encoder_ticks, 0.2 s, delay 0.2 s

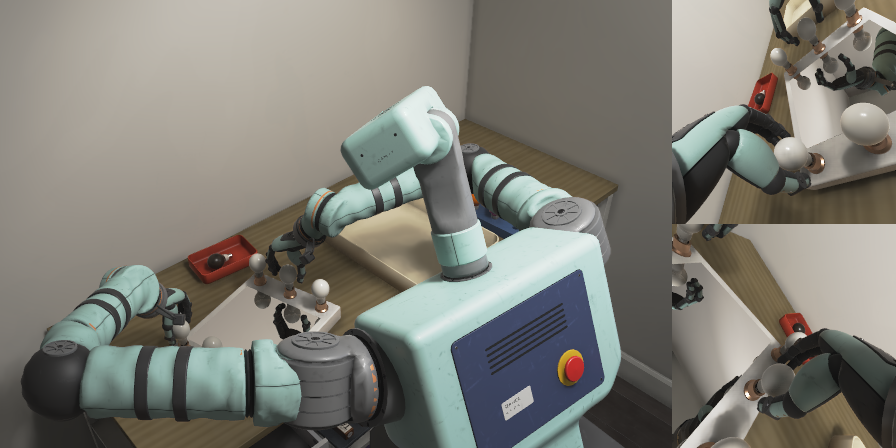R joints 100 41 -74 99 71 -79 86, 615 21 91, 1 0 -100, 91 41 0, 45, tips 12 11 104, 18 68 106, 3 68 105. L joints 95 87 -83 105 110 -40 -2, 603 264 92, 0 1 -100, -68 73 1, 44, tips 13 -11 104, 18 -68 106, 3 -67 105. Torso joints 52. Base. Camera -345 524 995, 68 -44 -59, -57 -82 -4
3185,2511,1202,3179,2852,1144,3030,45,12,11,104,18,68,106,3,68,105,3128,3042,1099,3248,3300,1595,2028,44,13,-11,104,18,-68,106,3,-67,105,52,0,0,2048

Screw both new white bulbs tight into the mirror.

3153,2544,1253,3070,3137,1375,2245,45,12,10,104,18,68,106,3,68,105,3179,3027,1046,3390,2817,1394,2994,45,13,-10,104,18,-68,106,3,-68,105,52,0,0,2048
